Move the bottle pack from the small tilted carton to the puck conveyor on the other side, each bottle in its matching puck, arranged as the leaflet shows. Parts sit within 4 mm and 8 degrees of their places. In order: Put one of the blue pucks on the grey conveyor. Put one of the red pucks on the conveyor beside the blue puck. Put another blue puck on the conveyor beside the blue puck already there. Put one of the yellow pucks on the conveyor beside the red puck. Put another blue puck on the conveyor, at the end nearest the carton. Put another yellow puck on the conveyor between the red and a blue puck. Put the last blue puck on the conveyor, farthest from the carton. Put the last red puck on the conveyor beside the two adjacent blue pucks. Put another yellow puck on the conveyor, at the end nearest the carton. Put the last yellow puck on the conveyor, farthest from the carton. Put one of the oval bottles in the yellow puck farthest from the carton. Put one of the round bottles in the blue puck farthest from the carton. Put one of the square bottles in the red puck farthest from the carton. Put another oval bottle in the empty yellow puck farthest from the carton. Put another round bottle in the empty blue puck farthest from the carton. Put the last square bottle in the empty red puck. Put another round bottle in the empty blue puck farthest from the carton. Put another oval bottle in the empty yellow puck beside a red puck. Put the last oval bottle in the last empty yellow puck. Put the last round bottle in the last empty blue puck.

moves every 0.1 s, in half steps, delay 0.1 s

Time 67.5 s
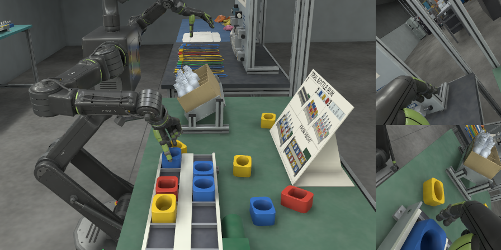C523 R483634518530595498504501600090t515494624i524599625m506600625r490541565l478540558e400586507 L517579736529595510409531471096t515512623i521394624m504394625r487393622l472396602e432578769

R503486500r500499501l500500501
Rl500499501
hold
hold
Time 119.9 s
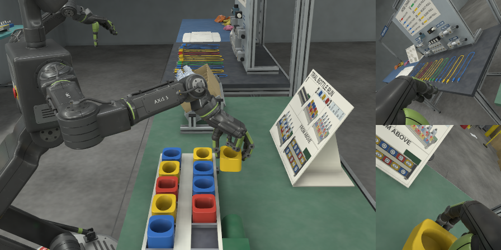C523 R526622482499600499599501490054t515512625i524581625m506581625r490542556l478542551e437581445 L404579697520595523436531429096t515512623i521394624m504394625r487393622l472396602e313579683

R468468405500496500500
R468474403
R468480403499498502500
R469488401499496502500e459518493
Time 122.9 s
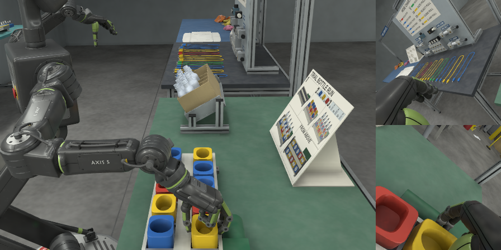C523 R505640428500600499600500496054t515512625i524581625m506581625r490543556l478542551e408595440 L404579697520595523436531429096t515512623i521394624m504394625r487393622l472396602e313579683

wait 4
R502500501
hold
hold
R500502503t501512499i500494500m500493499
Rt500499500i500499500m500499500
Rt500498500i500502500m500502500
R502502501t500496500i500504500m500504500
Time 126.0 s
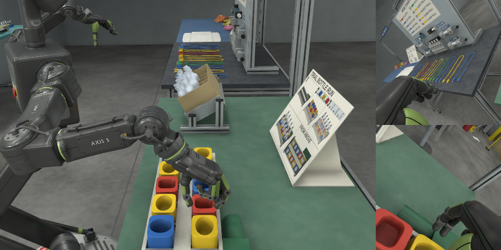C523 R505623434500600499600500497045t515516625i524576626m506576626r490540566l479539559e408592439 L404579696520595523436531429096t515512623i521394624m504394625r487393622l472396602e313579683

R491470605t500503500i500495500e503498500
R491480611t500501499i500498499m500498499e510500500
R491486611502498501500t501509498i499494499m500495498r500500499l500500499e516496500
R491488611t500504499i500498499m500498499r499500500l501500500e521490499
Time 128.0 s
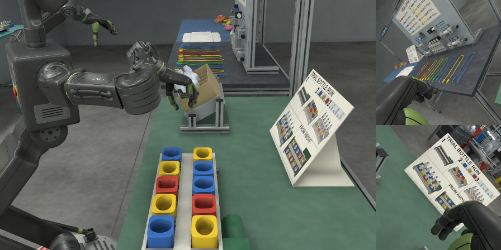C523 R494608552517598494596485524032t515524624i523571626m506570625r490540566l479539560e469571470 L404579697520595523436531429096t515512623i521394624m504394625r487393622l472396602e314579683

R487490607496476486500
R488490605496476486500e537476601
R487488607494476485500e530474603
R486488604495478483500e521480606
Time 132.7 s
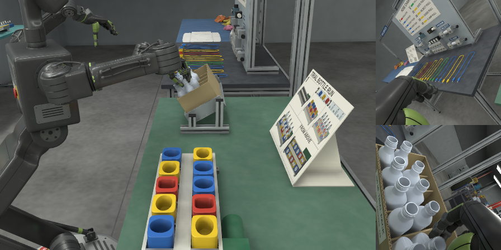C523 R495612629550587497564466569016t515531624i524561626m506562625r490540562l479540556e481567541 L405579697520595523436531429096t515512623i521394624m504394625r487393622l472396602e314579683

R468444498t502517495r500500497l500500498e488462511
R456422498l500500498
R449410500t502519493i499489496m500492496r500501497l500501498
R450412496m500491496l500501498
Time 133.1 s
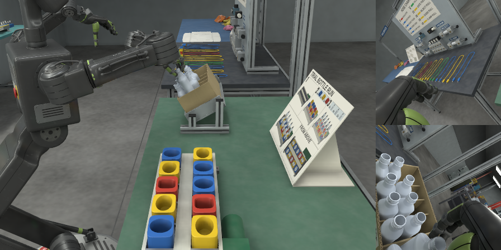C523 R488599629550587497564466569015t515531624i524561626m506562625r490540559l479540553e479560542 L404579697520595523436531429096t515512623i521394624m504394625r487393622l472396602e314579683

R459422480t503520493i498489496
R477438459499502502500r499501499l500501499e494462475
R494458427501502506500e507472439
R506474403501500508500t503522493i498488496m499490496r499501499l500501499
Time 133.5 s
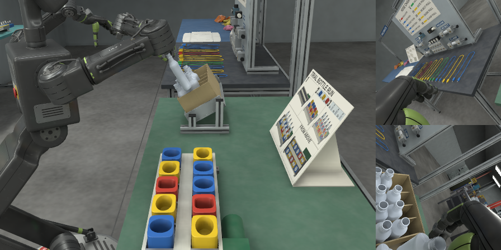C523 R480584623549587497565466569015t515531624i524561625m507561625r490541557l478541551e476551541 L404579697520595523436530429096t515512623i521394624m504394625r487393622l472396602e314579683

R516484390500500510500t503522492r500502499
R517486388498500512500
R517488391500500513500
R516490393500500513500e497516385
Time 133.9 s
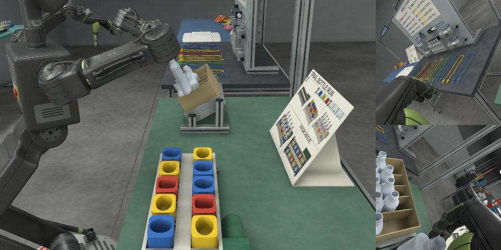C523 R483581600542591498567471569015t515531624i524561626m506561625r490543556l478542551e480551519 L405579697520595523436531429096t515512623i521394624m504394625r487393622l472396602e314579683

R517492391500500513500e485516381
R516490390500500513500
R516492390499500514500
R517494391499500514500
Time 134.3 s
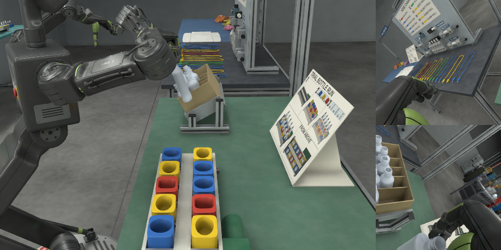C523 R486579577533594498569477569015t515532624i524561626m506561625r490543556l478542551e477556493 L404579697520595523436531429096t515512623i521394624m504394625r487393622l472396602e314579683

R517496391499500514500
R517496391499502514500
R519496392500502513500
R519498392500500513500
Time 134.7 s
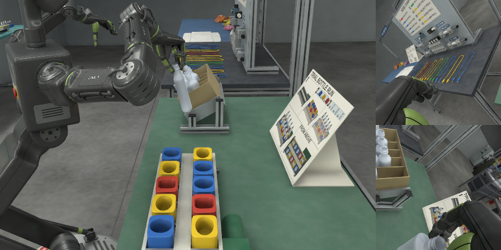C523 R489579553523597498571484568015t515532624i524561626m506561625r490543556l478542551e468565470 L404579697520595523436531429096t515512623i521394624m504394625r487393622l472396602e314579683

R517500391499500514500
R517500391499500514500
R518502394500500513500
R518504394500500513500
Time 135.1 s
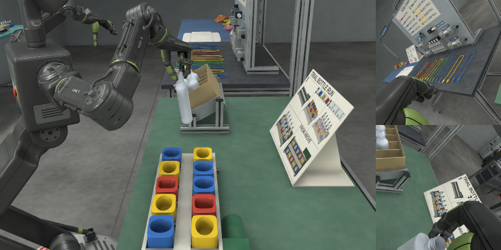C523 R492579530514599499572491569015t515532624i524561626m506561625r490543556l478542551e453573454 L404579697520595523436531429096t515512623i521394624m504394625r487393622l472396602e314579683

R518504394498500512500
R518504394498500512500
R518506394500500510500e459520480
R519506395500500510500e467520487
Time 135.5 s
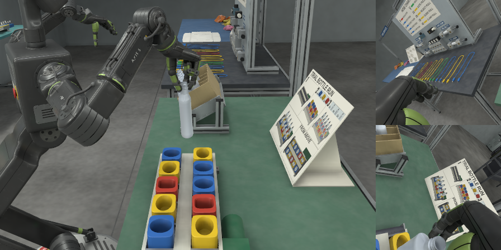C523 R495580506505600499572497569015t515532624i524561626m506561625r490543556l478542551e440579446 L404579697520595523436531429096t515512623i521394624m504394625r487393622l472396602e314579683

R518508394498500509500e473518492
R517508396499500507500i497487495e476514491
R517510396e476510491
R517512396e484508495
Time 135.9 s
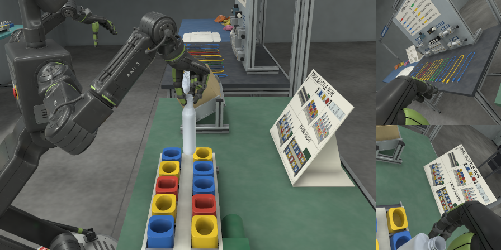C523 R498582483499600501572500569015t515532624i524561626m506561625r490543556l478542551e434583444 L404579697520595523436531429096t515512623i521394624m504394625r487393622l472396602e314579683

R517512396
R517512396
R517514396497502500500
R515514397
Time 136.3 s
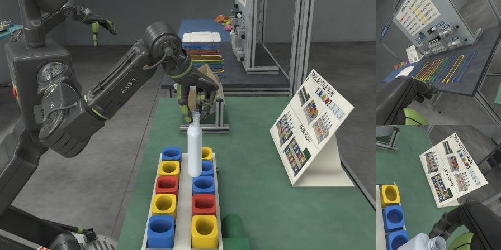C523 R502585459499600501572500569015t515531624i524561626m506561625r490543556l478542551e431584443 L404579697520595523436531429096t515512623i521394624m504394625r487393622l472396602e313579683

R515516397
R517518398
R517522404
R515528417
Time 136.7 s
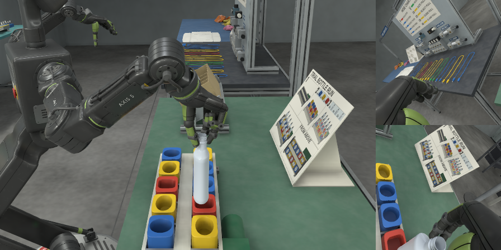C523 R504590437499600501573500569015t515531624i524561626m506561625r490543556l478542551e434582443 L404579697520595523436531429096t515512623i521394624m504394625r487393622l472396602e313579683

R510530449
R506526477
R503514492
hold
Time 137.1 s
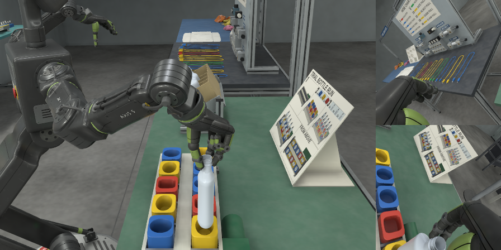C523 R506596426499600500573500569015t515531624i524561626m506561625r490543556l478542551e438580445 L404579696520595523436531429096t515512623i521394624m504394625r487393622l472396602e313579683

R500498503
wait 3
R502498504
R502498507
R501498508
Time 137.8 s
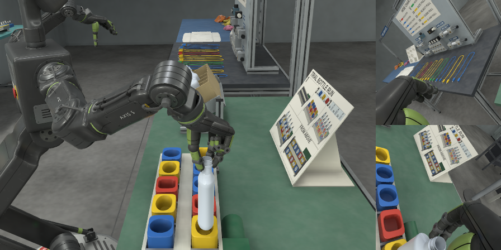C523 R506597426499600500573501569015t515531624i524561626m506561625r490543556l478542551e437580445 L404579697520595523436531429096t515512623i521394624m504394625r487393622l472396602e313579683

hold
hold
hold
R496508505503496500500
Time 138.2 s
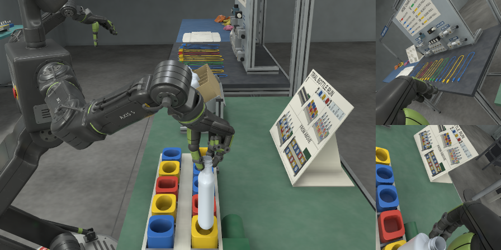C523 R506597427499600500573501569015t515531624i524561626m506561625r490543556l478542551e437580445 L404579697520595523436531429096t515512623i521394624m504394625r487393622l472396602e313579683

R492522507504492498500
R493528505504494498500e485516496
R498530503
R500532503
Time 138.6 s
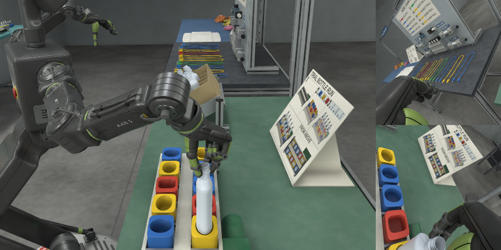C523 R505602428500600502570498571015t515531624i524561626m506561625r490543556l478542551e435582444 L404579696520595523436531429096t515512623i521394624m504394625r487393622l472396602e314579683

R500532503
R502526501
R502520501
R500510503
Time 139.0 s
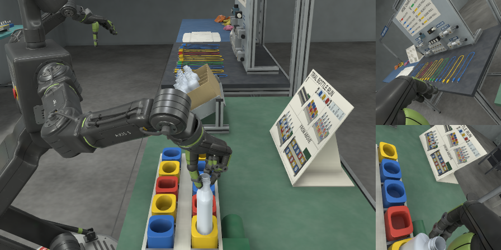C523 R505608427500600502570498571015t515531624i524561626m506561625r490543556l478542551e432584443 L404579696520595523436531429096t515512623i521394624m504394625r487393622l472396602e314579683

R500502503
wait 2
Rt502511497i499493498m500495498
Rt501500500i500499500m500499500
Rt500498500i500502500m500502500
Rt500497500i500504500m500505500
Rt500493500i500510500m500509500r500499502l500499501
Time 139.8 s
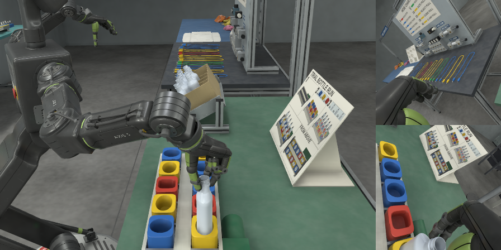C523 R505609428500600502570498571018t515529624i524561626m506562625r490543556l478542551e431584443 L404579697520595523436531429096t515512623i521394624m504394625r487393622l472396602e314579683

Rt500493500r500496504l501497503
Rt500497500i500505500r500499505l500499504
Rr500499503l500499503
R500490503r500501504l501499505
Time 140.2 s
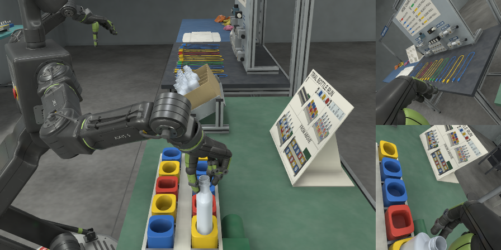C523 R505610427500600502570498571033t515522624i524571626m506570625r490541560l478540553e431584443 L404579696520595523436531429096t515512623i521394624m504394625r487393622l472396602e314579683

R500476503
R500462513r500501503l501500504
R499454530r500500502
R499460556
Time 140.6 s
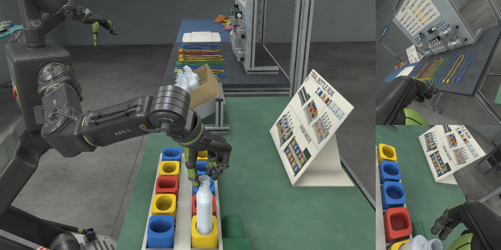C523 R505605428500600503570498571033t515523624i524571626m506571625r490542564l479539558e432584443 L404579696520595523436531429096t515512623i521394624m504394625r487393622l472396602e314579683

R497476584r500499501
R495490603r500499501
R494496610e474520494
R494498610
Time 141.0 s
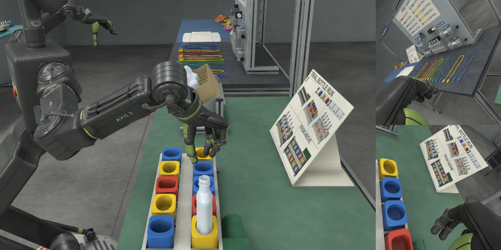C523 R504599444500600502570499571033t515523624i524571626m506571625r490541565l479539560e427585442 L404579697520595523436531429096t515512623i521394624m504394625r487393622l472396602e314579683

R496498612
R494500610501500498500
R494500610502500497500
R494498610502500494500e506504502
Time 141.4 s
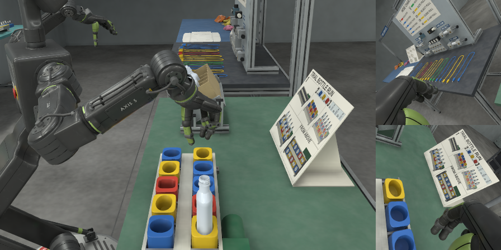C523 R503599468501600501570499571033t515523624i524571626m506571625r490540566l479539560e425587441 L404579697520595523436531429096t515512623i521394624m504394625r487393622l472396602e314579683

R494498610501500493500
R494498607501500493500
R494500607501500493500
R493498609502500491500
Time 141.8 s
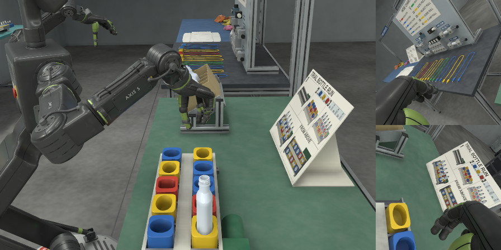C523 R502599491505600501570496571033t515523624i524571626m506571625r490540566l479539560e427587442 L404579697520595523436531429096t515512623i521394624m504394625r487393622l472396602e313579683

R493498609502500491500
R494498607500500490500
R494498607500502490500
R492498606500502490500
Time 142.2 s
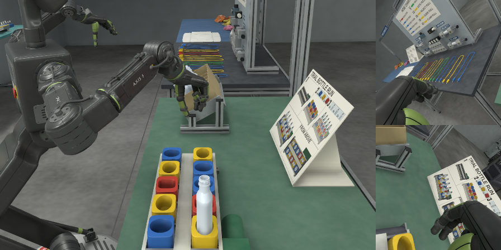C523 R501599515512599501570491571033t515523624i524571626m506571625r490540566l479539560e435582444 L404579697520595523436531429096t515512623i521394624m504394625r487393622l472396602e313579683

R491500608500500490500
R491500608500500490500
R492498606500500490500
R492498606502500488500e578464569
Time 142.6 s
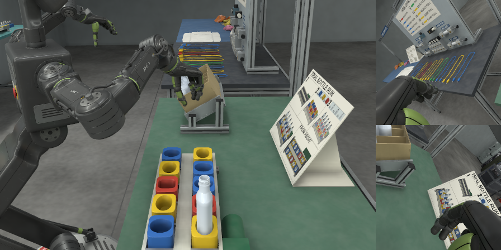C523 R500599539519598500570486570033t515523624i524571626m506571625r490540566l479539560e451577452 L404579697520595523436531429096t515512623i521394624m504394625r487393622l472396602e314579683

R489500607500502487500
R489498607500502487500
R491500605500500490500
R492498603500500490500
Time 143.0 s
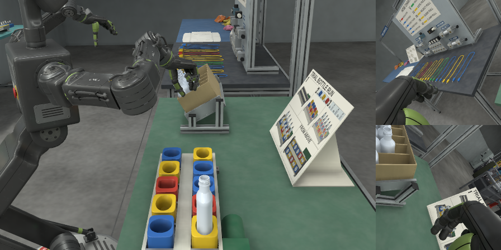C523 R498599562528596499569481570033t515523624i524571626m506571625r490540566l479539560e468569470 L404579697520595523436531429096t515512623i521394624m504394625r487393622l472396602e314579683

R491498605499500489500e553474614
R488500605499500489500e542472618
R489498604502502488500e530476616
R489498604502502488500
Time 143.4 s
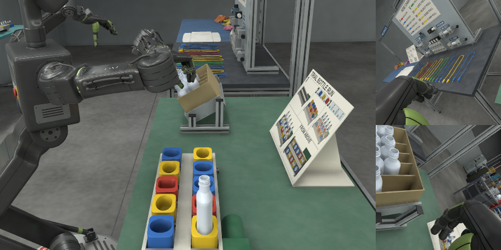C523 R497599586535594498568476570033t515523624i524571626m506571625r490540566l479539560e480563494 L405579697520595523436531429096t515512623i521394624m504394625r487393622l472396602e314579683

R489498604500500490500
R489498604500500490500
R489498604500500490500e493490612
R488498602500500490500e484490610
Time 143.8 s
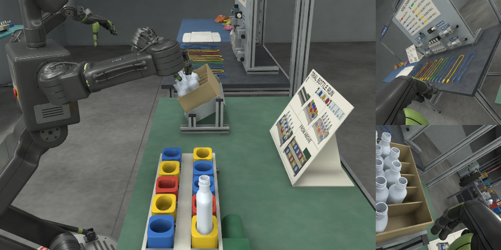C523 R495599609542591497566472569033t515523624i524571626m506571625r490540566l479539560e483561520 L404579697520595523436531429096t515512623i521394624m504394625r487393622l472396602e314579683

R488496602502500491500e478496605
R491500598501500493500e473502598
R493506592501500493500e470508589
R500510571
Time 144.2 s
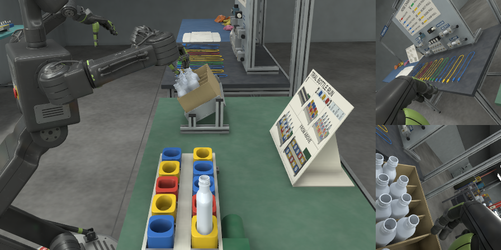C523 R493599632547588496565468569033t515523624i524571626m506571625r490540566l479539560e478560543 L404579697520595523436531429096t515512623i521394624m504394625r487393622l472396602e314579683

R506516543501500496500
R508514519
hold
hold
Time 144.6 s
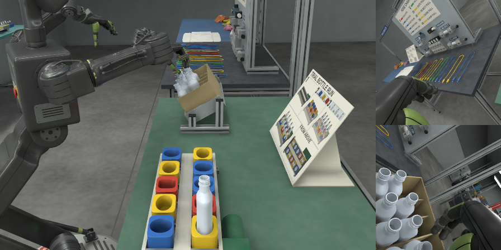C523 R494602644550587496564466569033t515523624i524571626m506571625r490540566l479539560e474563554 L405579697520595523436531429096t515512623i521394624m504394625r487393622l472396602e314579683

hold
hold
hold
hold
R499498492
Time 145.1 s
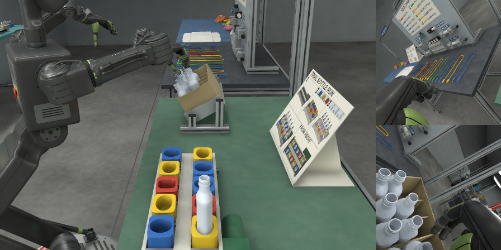C523 R494602644550587496564466569033t515523624i524571626m506571625r490540566l479539560e475563554 L404579697520595523436531429096t515512623i521394624m504394625r487393622l472396602e314579683

hold
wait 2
R500498497
R504504498
R512512502
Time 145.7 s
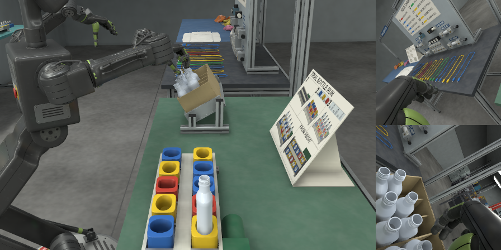C523 R494602643550587496564466569033t515523624i524571626m506571625r490540566l479539560e475563553 L405579697520595523436531429096t515512623i521394624m504394625r487393622l472396602e314579683

R518526499503500500500
R521534499
R518530497
R512520497
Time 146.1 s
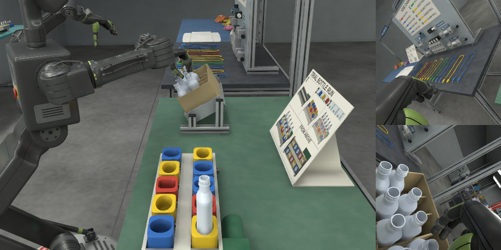C523 R498608644550587497564465568033t515523624i524571626m506571625r490540566l479539560e476566553 L405579697520595523436531429096t515512623i521394624m504394625r487393622l472396602e314579683

R505510497
hold
hold
hold
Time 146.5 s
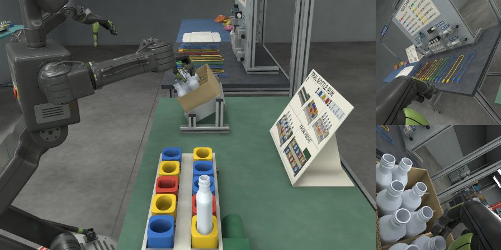C523 R499611644550587497564465569033t515523624i524571626m506571625r490540566l479539560e476569553 L404579697520595523436531429096t515512623i521394624m504394625r487393622l472396602e314579683

hold
Rt500504500i500494500m500495500
hold
Rt500504500i500494500m500495500
Rt500504500i500494500m500495500
Ri500494500m500495500
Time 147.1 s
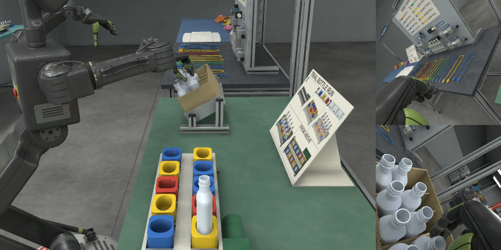C523 R499611644550587497564465569023t515527624i524565626m506566625r490540566l479539560e476569553 L405579697520595523436531429096t515512623i521394624m504394625r487393622l472396602e314579683

Rt500504500i500493499m500495500
Rt500501500i500497499m501500500
Rt501509497i499495498m500497498r500500499l500500499
Rt501518494i498492497m500493496r500500497l500500497
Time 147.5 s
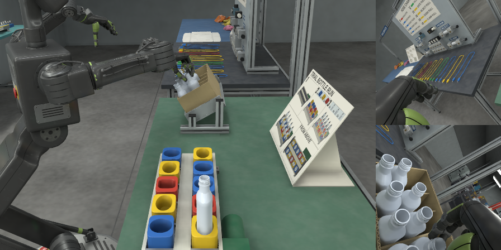C523 R499611644550587497564465568018t515528625i525560626m506562626r490540566l479539560e476568553 L405579697520595523436531429096t515512623i521394624m504394625r487393622l472396602e314579683

Rt502523492i497489496m499490496
R497494498i498488496r500500497l501500497
R491484498m499490496r500500497l501501498
R483468499m500490496l501501498e492476507
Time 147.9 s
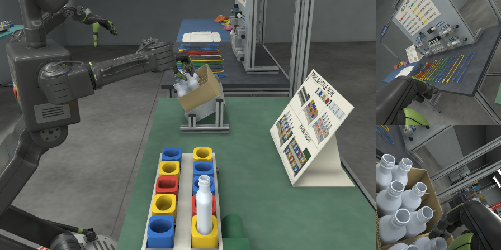C523 R499611644550587497564465569015t515531624i524560626m506561625r490540563l479539557e476568553 L405579697520595523436531429096t515512623i521394624m504394625r487393622l472396602e314579683

R468444498i497488496r500500497l500500498
R456422498
R449410500r500501497l500500498
R450410496e477448513
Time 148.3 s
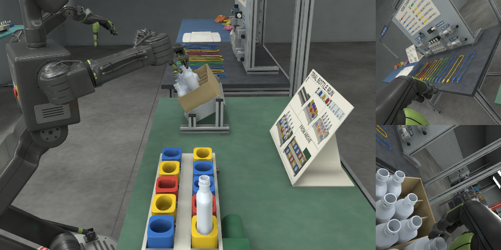C523 R493600644550587498564465569015t515531624i524560626m506561625r490540559l479540554e474562554 L405579697520595523436531429096t515512623i521394624m504394625r487393622l472396602e314579683

R458424479e485452496
R469440455499500502500t503521493r499501498l500501499e499462476
R484460424499500504500e517476447
R494476401501500506500e527486424
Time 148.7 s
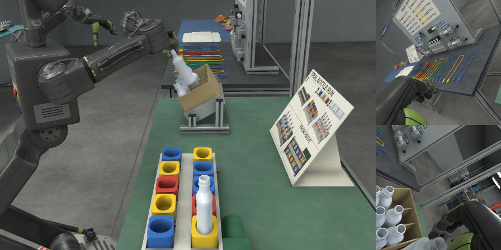C523 R484583640550587498564465569015t515531624i524560626m506561625r490541557l479540552e472552552 L404579697520595523436530429096t515512623i521394624m504394625r487393622l472396602e314579683

R500484390499502507500r500501499l500501499e528492410
R500488388499502507500e525498407
R500490388499500507500e520500401
R499490389499500507500
